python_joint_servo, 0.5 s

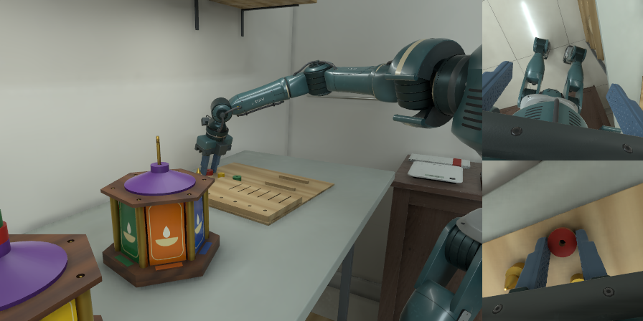R joints 66 94 -86 69 -96 60 54, 315 -746 23, 8 -30 -95, -96 -27 0, 31. L joints 154 11 -113 77 -29 101 -121, 352 26 451, 0 0 -100, 0 -100 0, 110. Torso joints 377. Base. Camera 749 263 345, -46 -85 -26, -88 48 1
right.servo_j([1.147, 1.634, -1.507, 1.202, -1.683, 1.048, 0.951])
right.gripper.move(0.031)
left.servo_j([2.689, 0.191, -1.969, 1.343, -0.499, 1.760, -2.118])
left.gripper.move(0.110)
torso.move(0.377)
base.move(0.000, 0.000, 0.000)

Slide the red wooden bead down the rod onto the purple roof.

right.servo_j([1.169, 1.655, -1.464, 1.225, -1.701, 1.106, 0.937])
right.gripper.move(0.000)
